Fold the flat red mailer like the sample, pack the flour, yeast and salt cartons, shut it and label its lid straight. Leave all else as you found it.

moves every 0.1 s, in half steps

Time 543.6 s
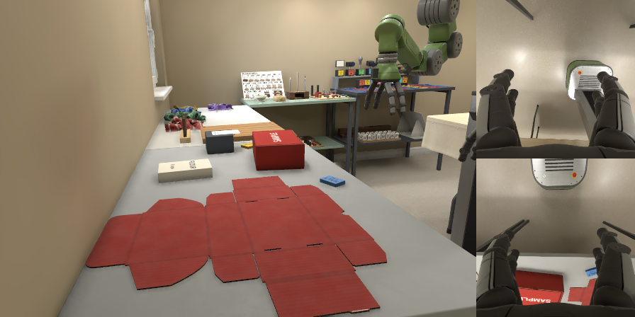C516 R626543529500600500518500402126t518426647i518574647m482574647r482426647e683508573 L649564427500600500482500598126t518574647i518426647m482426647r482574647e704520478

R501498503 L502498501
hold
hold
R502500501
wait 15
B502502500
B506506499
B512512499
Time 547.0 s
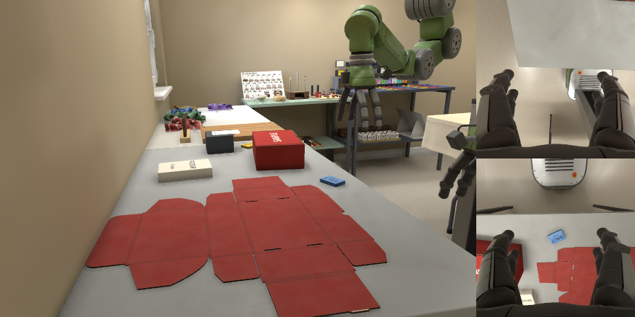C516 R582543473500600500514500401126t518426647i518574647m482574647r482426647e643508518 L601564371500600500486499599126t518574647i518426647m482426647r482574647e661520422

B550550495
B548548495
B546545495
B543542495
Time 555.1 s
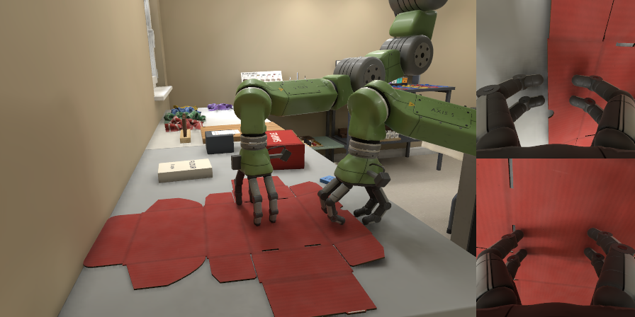C516 R509584426499600499533500405101t518442647i518558646m482558647r482441647e577513460 L559586408486599498402486487040t518530630i518474629m482474630r482530630e637536382

Rr500508501
hold
hold
hold
Rr500508502 L492502498
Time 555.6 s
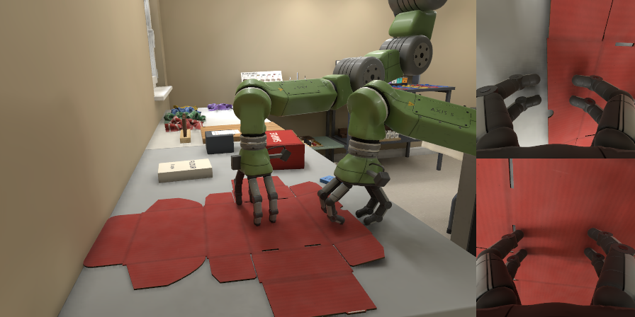C516 R509584426499600499533500405101t518442647i518559646m482558647r482441646e577513460 L559586408486599498402486487043t518530630i518470631m482470630r482530630e637536382

hold
Ri500499502r500509502
hold
hold
Ri500499501m500500499 L495512475503502499500
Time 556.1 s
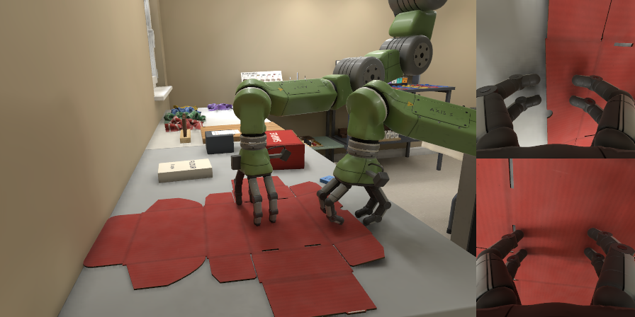C516 R509584426499600499533499405101t518442647i518559647m482558647r482441646e577513460 L558586408486599498402486487043t518530630i518470631m482470630r482530630e637536382

Rt501502500 L491518455
Rm500500499r500510502 L481514462
Rm500500501 L470504482
Rm500500501 L464486493
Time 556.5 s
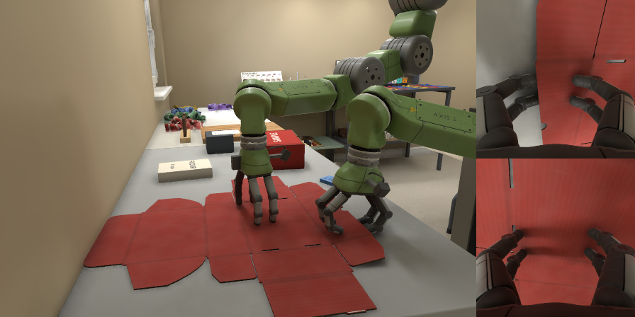C516 R509584426499600499533500405101t519442646i518559646m482558646r482441646e577513460 L555588401487599499402486488044t518530630i518470631m482469631r482530630e636537383

Rt500502501 L464468495
L459454495
Ri500498502 L454450494m500501500
Rr500511502 L439454493
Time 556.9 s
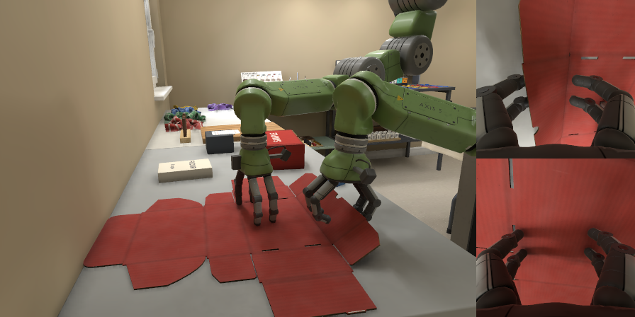C516 R509584426499600499533500405101t519442647i518559646m482558647r482441646e577513460 L548580400487599499402486488047t518530630i518467631m482467631r482530630e629535385

L427462492m500504499
L417478490i500505499m500505499
L415496490
L421512490i500505498m500505499
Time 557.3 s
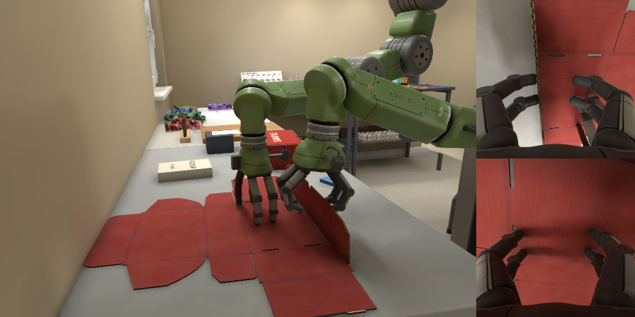C516 R509584426499600499533500405101t519442647i518559646m482558647r482441646e577513460 L533574399487599499402487488046t518530630i518468631m482468631r482530630e614532387

Ri500498502r500512502 L430524490i500505498m500505499
L444532493
L458536495i500505499m500505499
Ri500497502 L470538497m500507499
